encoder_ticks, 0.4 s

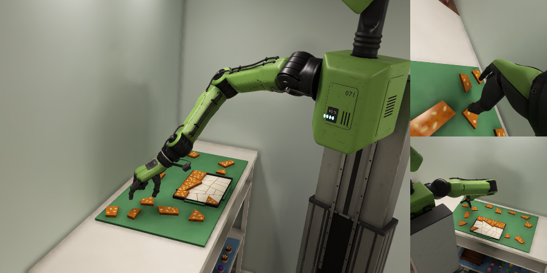R joints -43 70 96 -27 75, 337 -547 920, 4 -21 -98, 95 -28 10, 47, tips 15 5 124, 15 90 126, 6 44 74, -10 40 66. Torso joints 856. Base. Camera 1064 431 1618, -67 -65 -36, -71 70 7
1564,2850,3138,1743,2902,47,15,5,124,15,90,126,6,44,74,-10,40,66,856,0,0,2048

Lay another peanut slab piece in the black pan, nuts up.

1523,2898,2942,2004,2797,47,15,4,124,16,90,126,6,44,74,-10,40,65,856,0,0,2048
